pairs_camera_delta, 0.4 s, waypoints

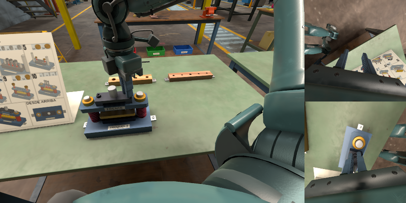R -74 -30 386, 0 73 68, 61 54 -58, 12. L -496 83 120, 0 73 68, -79 -42 45, 40. Base. Head -32 43. Camera 381, 0 -73 -68

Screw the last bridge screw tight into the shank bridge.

R: position x=+0 y=+1 z=+1 rotation rx=+0.0 ry=+0.3 rz=+0.3 grip=+15 | L: position x=+0 y=+0 z=+0 | base forward=+0 left=+0 turn_left=+0.0
